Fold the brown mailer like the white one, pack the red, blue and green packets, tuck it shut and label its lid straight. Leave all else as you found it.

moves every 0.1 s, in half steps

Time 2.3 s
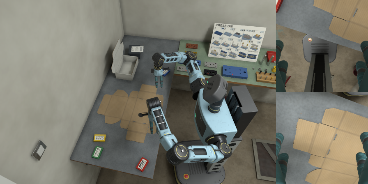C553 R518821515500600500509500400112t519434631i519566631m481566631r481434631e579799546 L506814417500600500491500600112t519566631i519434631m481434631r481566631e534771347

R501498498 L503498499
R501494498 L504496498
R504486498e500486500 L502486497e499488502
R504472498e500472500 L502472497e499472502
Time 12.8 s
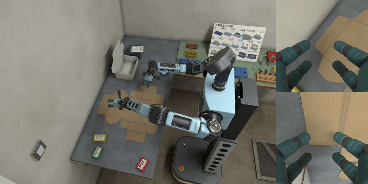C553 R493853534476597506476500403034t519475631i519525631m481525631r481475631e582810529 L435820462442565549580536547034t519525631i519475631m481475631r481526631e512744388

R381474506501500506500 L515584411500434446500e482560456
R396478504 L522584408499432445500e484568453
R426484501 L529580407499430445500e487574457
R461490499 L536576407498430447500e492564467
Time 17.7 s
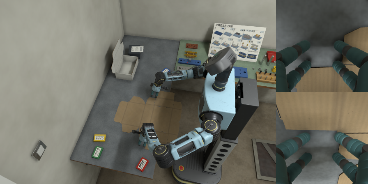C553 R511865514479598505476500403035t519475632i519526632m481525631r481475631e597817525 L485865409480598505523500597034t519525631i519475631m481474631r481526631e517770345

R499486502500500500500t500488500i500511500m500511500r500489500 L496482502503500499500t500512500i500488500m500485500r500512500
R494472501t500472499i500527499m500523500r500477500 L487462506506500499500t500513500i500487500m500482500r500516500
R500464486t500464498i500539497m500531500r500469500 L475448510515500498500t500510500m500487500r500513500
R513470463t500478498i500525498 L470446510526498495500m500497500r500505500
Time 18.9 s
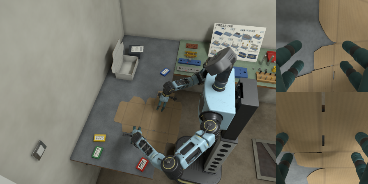C553 R524858483477597505476500403100t519442631i519558631m481558631r481442631e602822516 L474848414488581557518445582060t519538631i519462631m481462631r481538631e526770330

R545496408500500500500 L493500503546498493500
R541498415 L495502504548498494500
R535504428499500502500 L497504505548498494500
R527510441499500502500 L497504505547496496500
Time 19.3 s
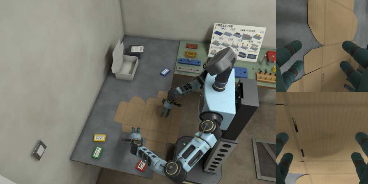C553 R531858469477597506476500403100t519442631i519558631m481558631r481442631e603825510 L473848415490563577515425564060t519538631i519462631m481462631r481538631e530778328

R518516459 L497504505547496496500
R510520473 L497502505548498494500
R503524488 L496502507548498494500e524572522
R498528496 L496502507548498494500e524576529
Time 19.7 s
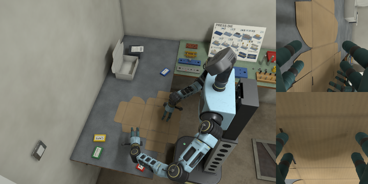C553 R532862464476597506476500403100t519442631i519558631m481558631r481442631e604826507 L472848416491541591511410542060t519538631i519462631m481462631r481538631e534789330

R496530502 L499504506548496494500e525576536
R495528504 L499504506545496495500
R498520503 L500504504533498497500
hold
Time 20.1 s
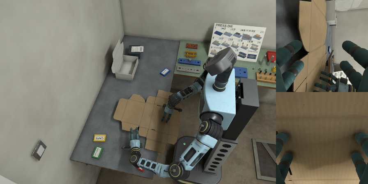C553 R531866464477597506476500403101t519441631i519558631m481558631r481442631e604826507 L471848417490519598508402519060t519538631i519462631m481462631r481538631e537800336

hold
Rt499501500
hold
hold
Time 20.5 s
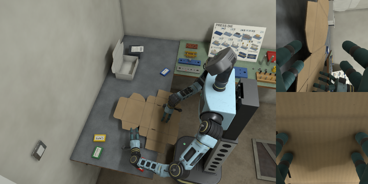C553 R531866464477597506476500403101t519441631i519558631m481558631r481442631e604826507 L471849417490517598508402518060t519538631i519462631m481462631r481538631e537801337

hold
Rt499502500
Rr500500499 L502498504
Rm500500499
Ri500500501
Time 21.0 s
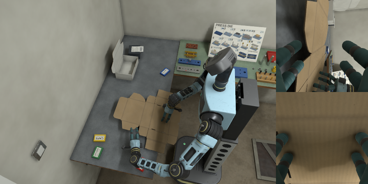C553 R531866464477597505476500403101t518442631i519558631m481558631r481442631e604826507 L471848417490517598508402518060t519538631i519462631m481462631r481538631e537801337

hold
Ri500499501
Rm500500501r500499501
Rt500501501
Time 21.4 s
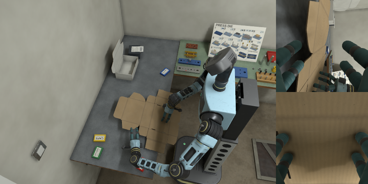C553 R531866464477597505476499403100t518442631i519558631m481558631r481442631e604825507 L471848418490517598508402518060t519538631i519462631m481462631r481538631e537801337

L499502521e503514514
Ri500499500 L496508552e500530535
Rt501502501 L492514582e496542559
L490518600e493542573
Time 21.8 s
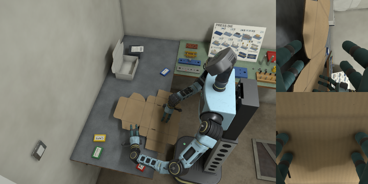C553 R531866464477597505476500403100t518442631i519558631m481558631r481442631e604826507 L470850426491517598508402518060t519538631i519462631m481462631r481538631e537804342

R493496503501500506500 L491516591e493536573
R486482503503500511500 L495512572e495526558
R470474507505500519500m500500499 L499506544e500516538
R453472511507500523500r500501500 L501502522501498503500e504512521
